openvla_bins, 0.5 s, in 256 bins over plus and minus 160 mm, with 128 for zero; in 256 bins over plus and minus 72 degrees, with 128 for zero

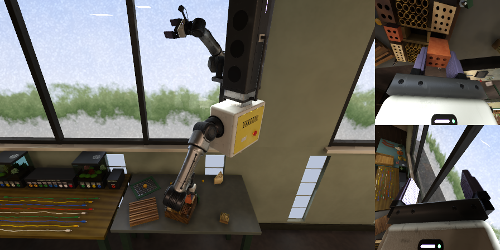R -101 -551 1063, -92 -15 35, 30 -86 41, 94. L 9 505 1326, 0 90 45, 94 15 -31, 42. Base. Camera 1189, 0 -90 -44

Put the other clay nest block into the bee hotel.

128 128 128 128 128 128 255 128 143 135 128 128 128 87 128 128 128
